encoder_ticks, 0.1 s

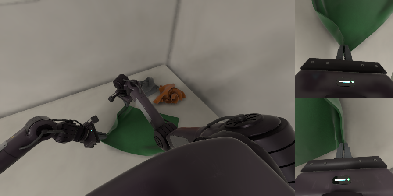R joints 26 -8 -2 73 -31 -102 -80, 566 -116 860, 0 0 -100, 90 43 0, 4. L joints 56 48 -76 109 -63 -12 54, 416 75 881, 3 -42 -90, -100 -8 0, 4. Torso joints 782. Base. Head -28 52. Camera 122 -34 1486, 54 -29 -79, -47 -88 0
2349,1959,2023,2882,1699,890,1142,4,2680,2595,1185,3283,1334,1916,2664,4,782,0,0,2048,1729,2639

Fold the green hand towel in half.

2348,1956,2025,2888,1699,885,1143,6,2680,2594,1185,3282,1334,1916,2664,0,782,0,0,2048,1730,2639
